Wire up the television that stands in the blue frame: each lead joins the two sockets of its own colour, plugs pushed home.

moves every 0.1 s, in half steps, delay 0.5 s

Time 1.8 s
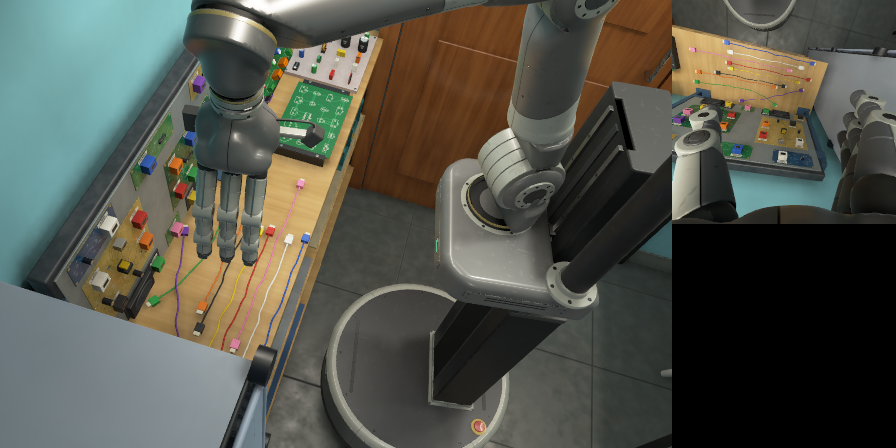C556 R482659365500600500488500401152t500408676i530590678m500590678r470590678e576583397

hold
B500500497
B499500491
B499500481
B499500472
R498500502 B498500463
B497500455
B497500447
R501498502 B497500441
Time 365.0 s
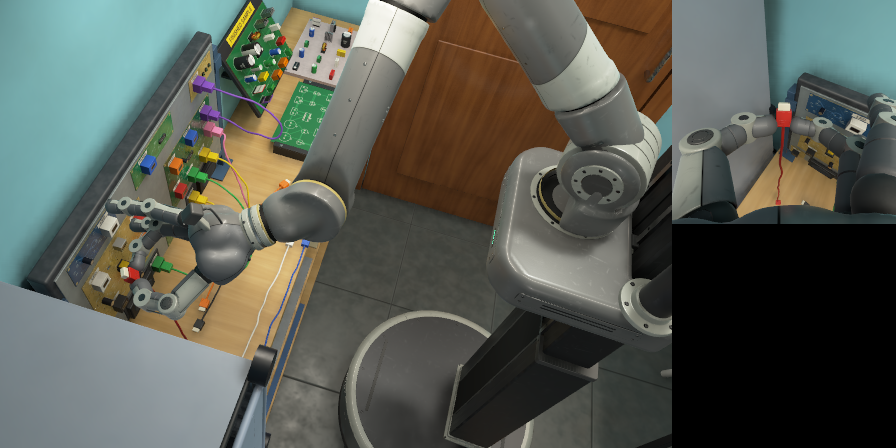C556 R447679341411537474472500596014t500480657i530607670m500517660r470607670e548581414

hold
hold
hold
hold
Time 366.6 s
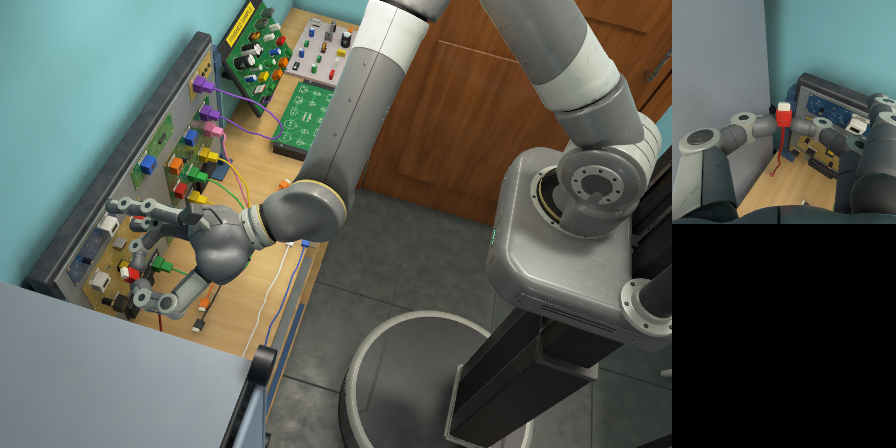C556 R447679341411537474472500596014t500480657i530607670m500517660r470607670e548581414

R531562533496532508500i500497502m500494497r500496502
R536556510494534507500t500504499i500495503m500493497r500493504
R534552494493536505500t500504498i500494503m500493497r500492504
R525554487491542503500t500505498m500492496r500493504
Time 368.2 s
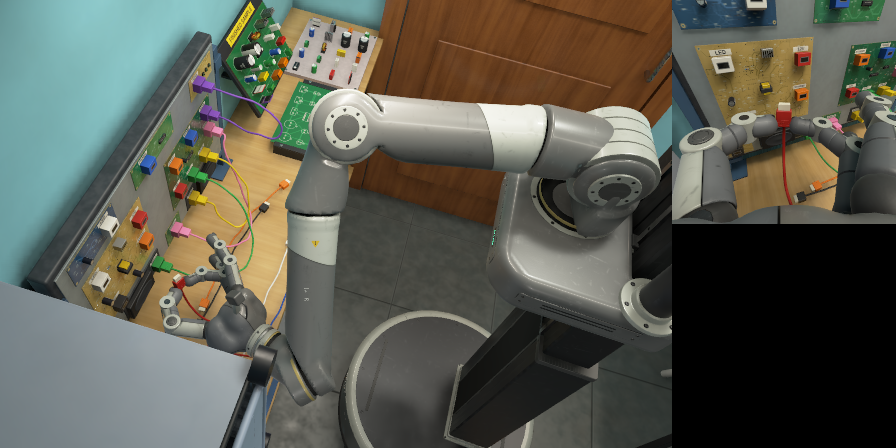C556 R454725362418509557557510581013t500480658i530595676m500516660r470595676e518648389

R492498503500500500500e500496500
Rt500504498m500493497e500496500
Rt500502498i500501500m500496498r500502500
Rt500502499i500505498m500497499r500506498
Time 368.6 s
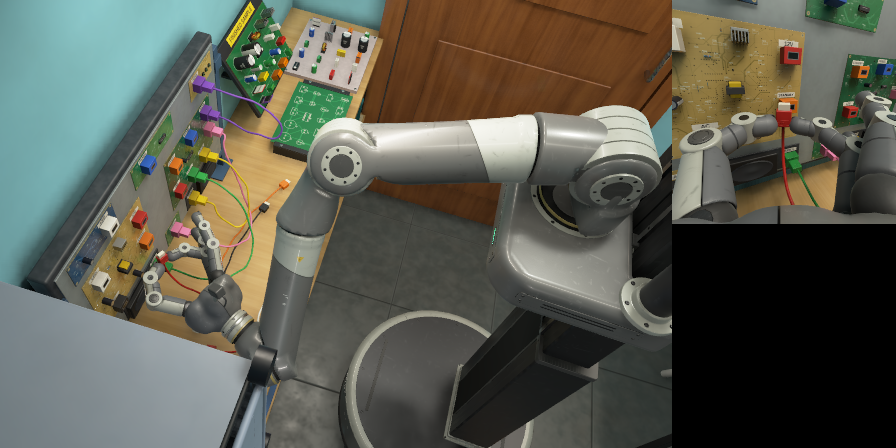C556 R442732379422485560561500579013t500480658i530595676m500516660r470594676e519660386

Ri500508496r500508496
Ri500508496r500508496
Ri500507496m500496498r500506496
hold
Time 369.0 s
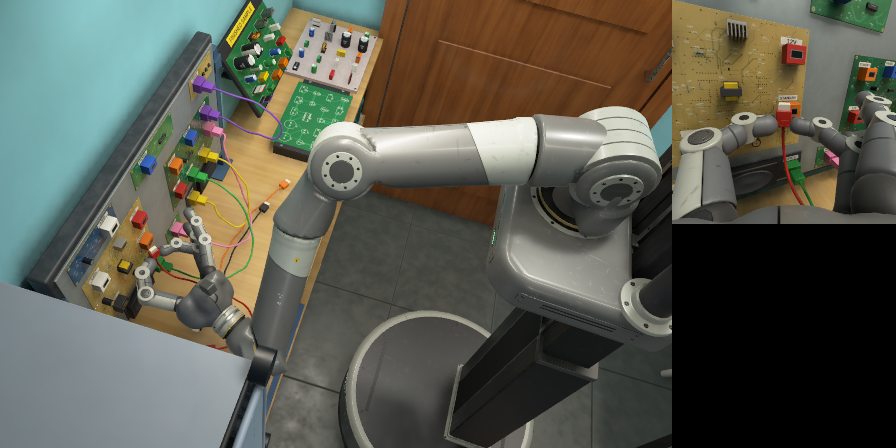C556 R439732381422483560561500579013t500480658i530595676m500516660r470594676e519661386

hold
Ri500502499r500502499
hold
hold
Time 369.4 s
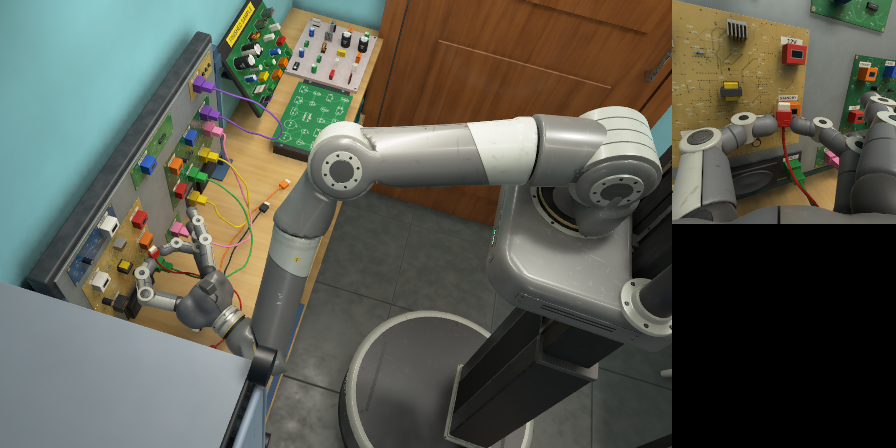C556 R439732381422483560561500579014t500480658i530602673m500517660r470602673e519661386

R492498507503500503500
R484496514505500507500i500501499m500497499r500502499
R484498514i500502499
R487498511r500503499
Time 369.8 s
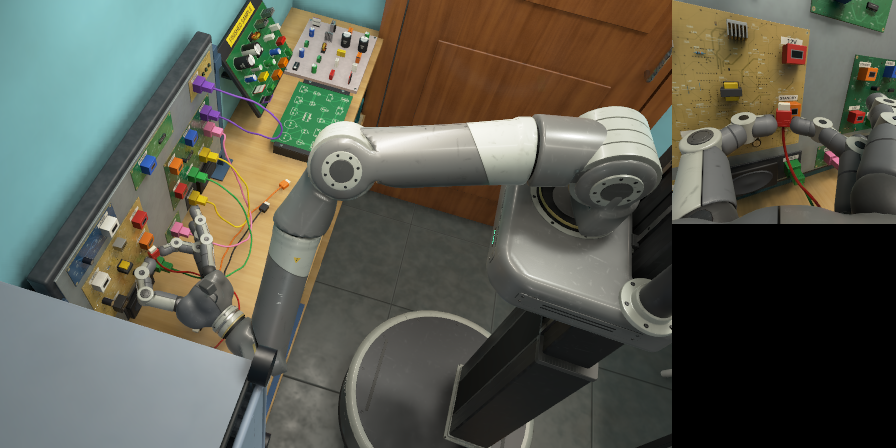C556 R439732381422483560561500579014t500480658i530606671m500517660r470605671e519661386

R487498511i500502499r500502499
R485498512
Rr500502499
R490500508m500496500r500500499
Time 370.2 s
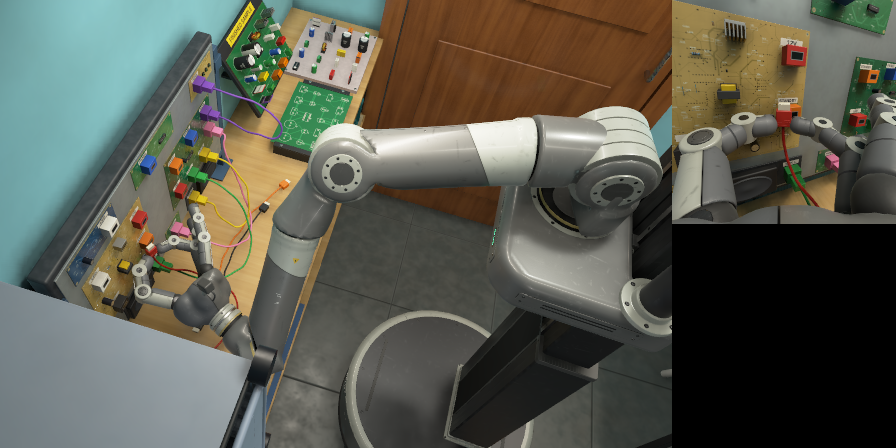C556 R437732382422481560561500579014t500480658i530607670m500517660r470607670e519662386

R504500499i500499501m500495500
R516502490i500497501r500500499
R516500490r500497502
R509500495i500499500m500496498r500498501
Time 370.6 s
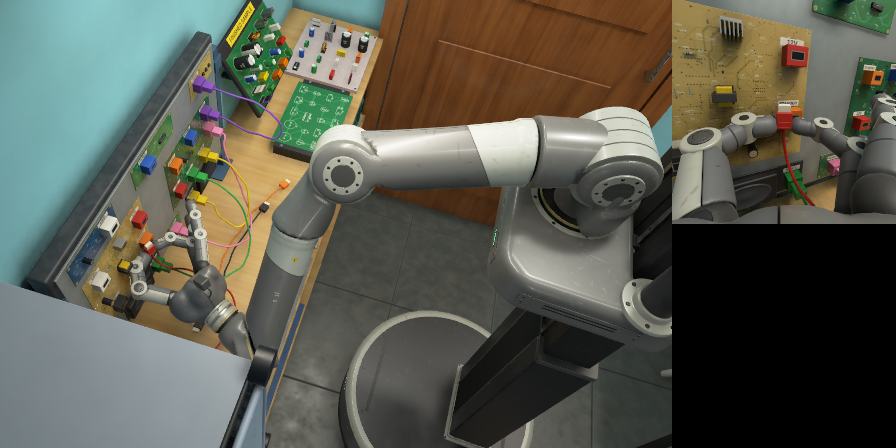C556 R435732384422479559561500579014t500480657i530610669m500518659r470610669e519662385

Rt500502499i500502499r500499501
Ri500503499
R501500502499500498500i500502499r500502499
R504502501491496488500
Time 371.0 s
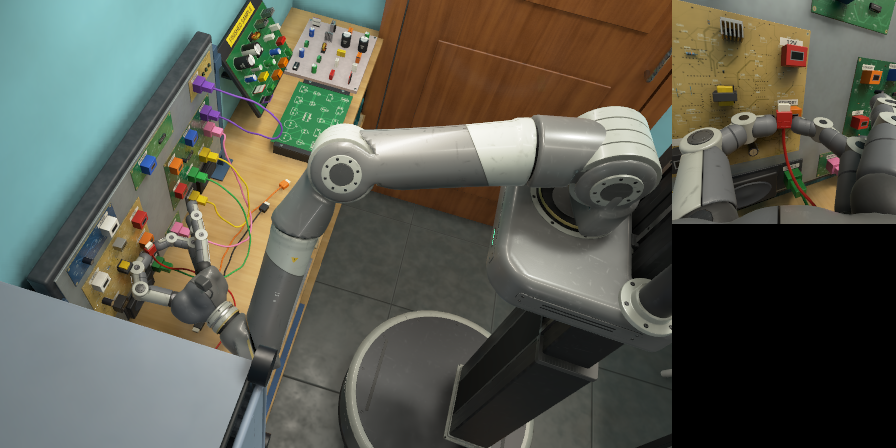C556 R436732383422480560561500579014t500480657i530609669m500517660r470610668e519662386

R505506502483494476500i500499500r500499500
R506506504478492470500i500498501r500499501
R507508506475492467500t500503499i500497502m500495498r500497502
R506508504474492465500t500504498i500494503m500494497r500494504
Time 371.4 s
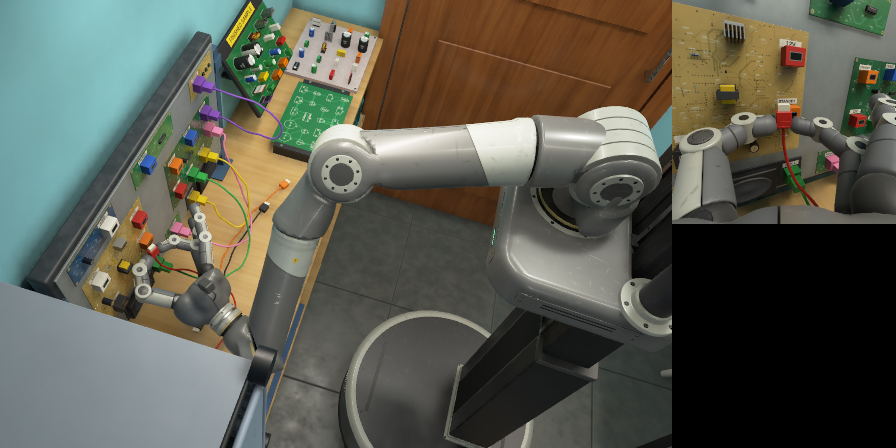C556 R437732382422480560561500579014t500480658i530609669m500517660r470609669e519662386

R506508504475492462500i500492505m500493497r500493504
R508508504477492461500i500492505r500493504
R508508504478492463500t500505497i500493504m500492496r500494503
R508510504478490463500t500505498r500494503e521438552
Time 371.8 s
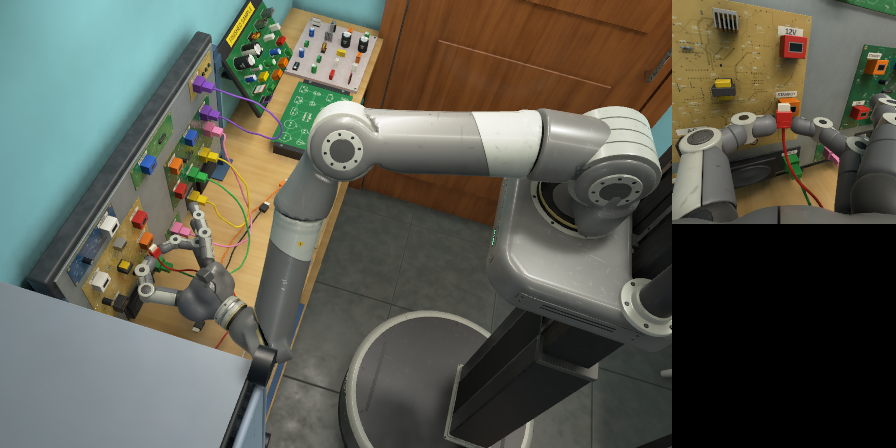C556 R438733383419494558558500581014t500480658i530609669m500517660r470609669e518651390

R506510504477490461500e524444555
R506508504480492463500i500497501r500496502e524452549
R505506502481492466500
R499506503489496481500
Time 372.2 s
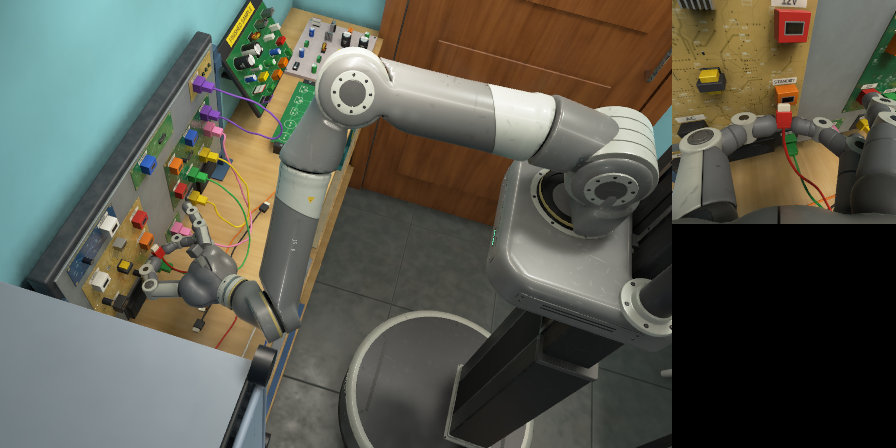C556 R440736383418527551553500585013t500480657i530602672m500517660r470603672e520634400

R491504503
R482504504499500498500t500504498m500493497r500499500
R479498506t500502499i500501499m500496498r500501499
R485492505i500506497m500496499r500505497
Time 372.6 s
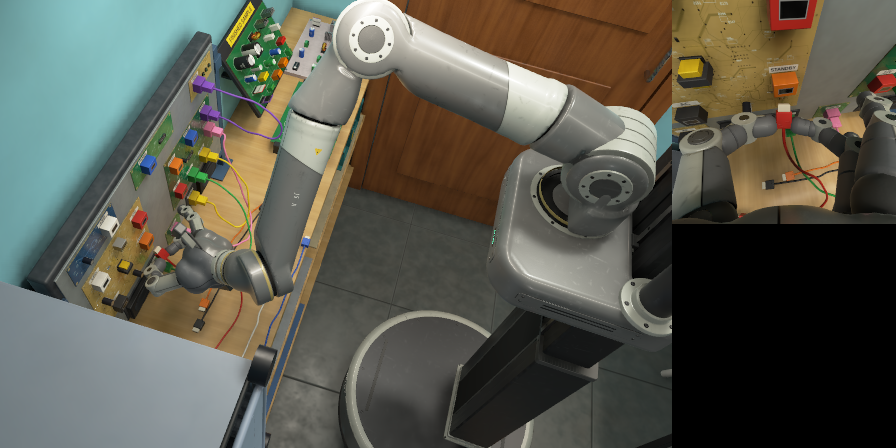C556 R441739384427556539547500588013t500480657i530597675m500517660r470597675e524622410

R494490502i500509496r500509496
R503490501500498500500i500509496r500509496
R508490499i500507497r500507497
R506488498500498500500
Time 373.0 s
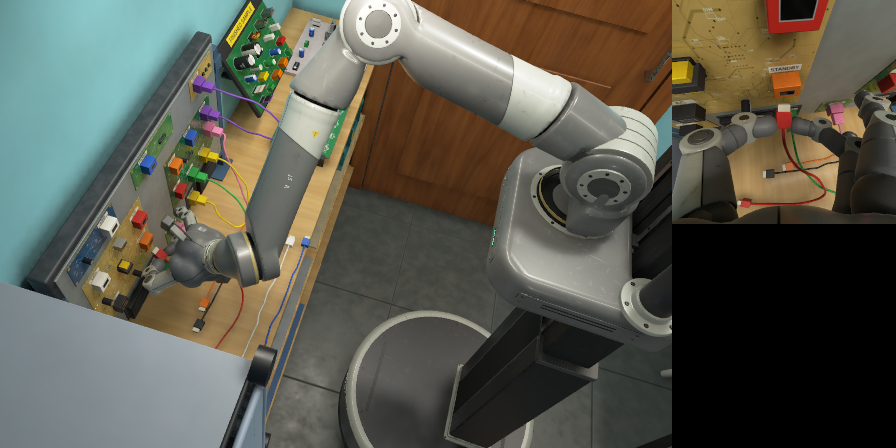C556 R441740384433567533545500589013t500480657i530595676m500517660r470595676e526620413

R504488499500498500500
R502490499500498500500i500502499r500502499
R498490501500498500500
R498488501500498500500i500502498r500502498
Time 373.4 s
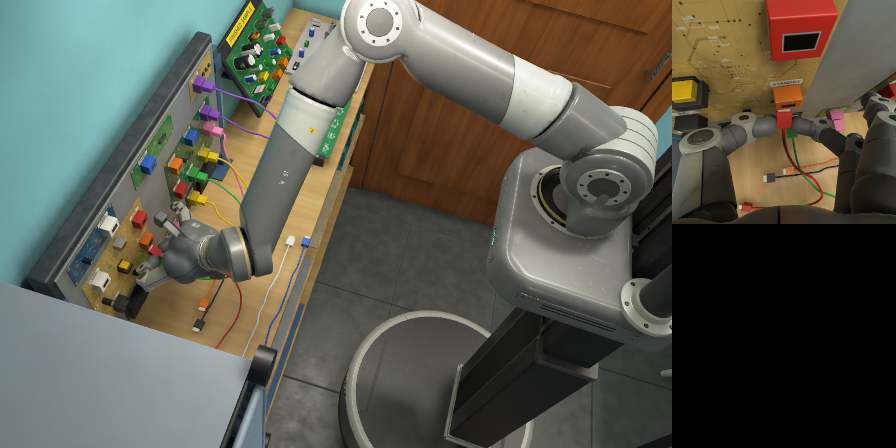C556 R438739385433567533544500590014t500480657i530602673m500517661r470603673e526618413

R499488503501498502500i500502498r500502498
R499492503505498515500
R499498503511498526500i500499500m500495497r500499500e489534498
R501502502514498531500
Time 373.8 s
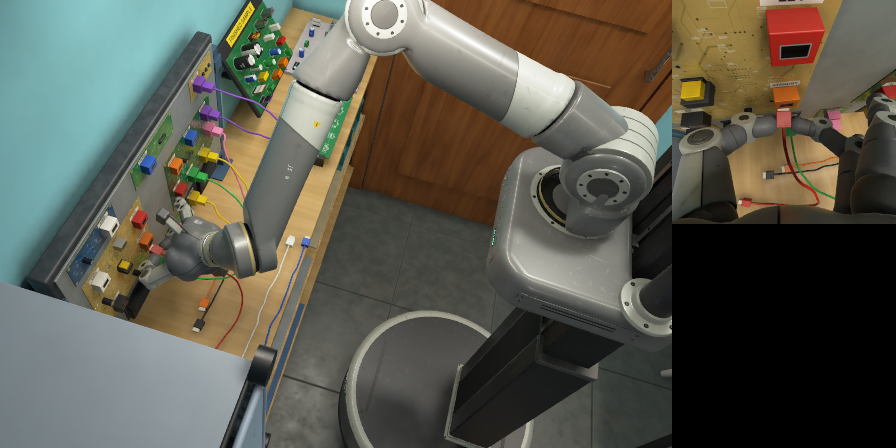C556 R439736385433567532543500590014t500480657i530606671m500517661r470606671e527616414

R501500502514498533500
R500498500514498533500
R500500500514498533500
R498500501514498533500
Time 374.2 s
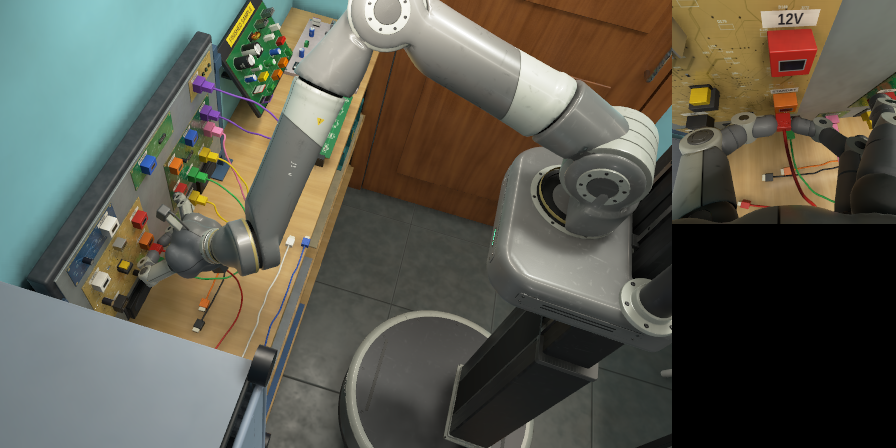C556 R439734385431565532542500591014t500480657i530609669m500517661r470608669e527615414

R500500500514498531500
R506502498509498520500m500496498
R512506498i500499501m500495498r500499501
R510502498m500496498r500500501
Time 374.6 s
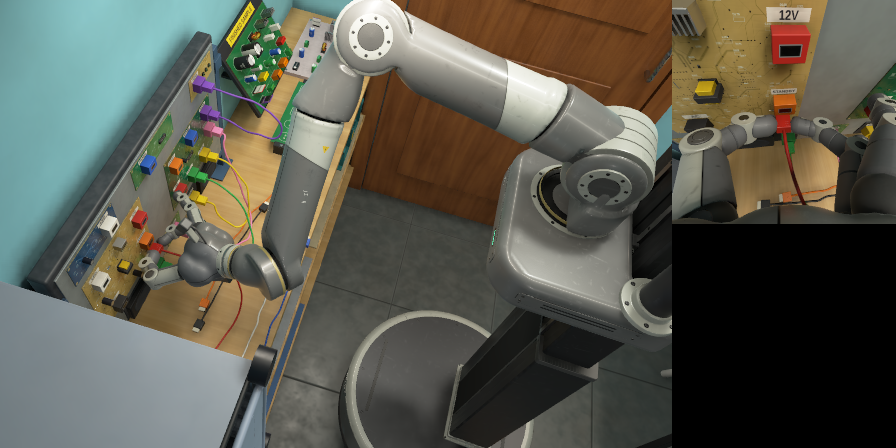C556 R438733386416541536540500592014t500480657i530607670m500517660r470607670e524625412

hold
Ri500501500
Rr500500499
R502500499t500503499i500502499m500494497r500502498
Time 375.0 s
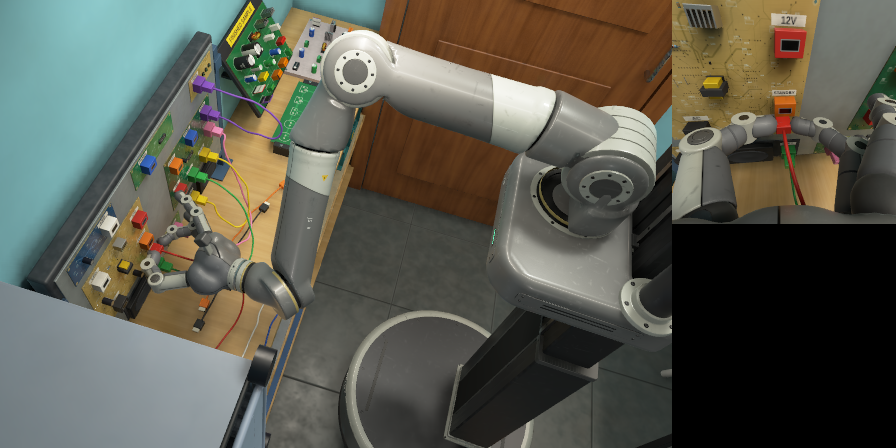C556 R439733385409520537538500592014t500480657i530607670m500517660r470607670e522637409

R518500496t500506498i500500499m500489495r500501499
R535500491t500509495i500498501m500484491r500497502
R555500486t500510495i500494503m500483491r500492504
R568500483t500511494i500492505m500482490r500492505
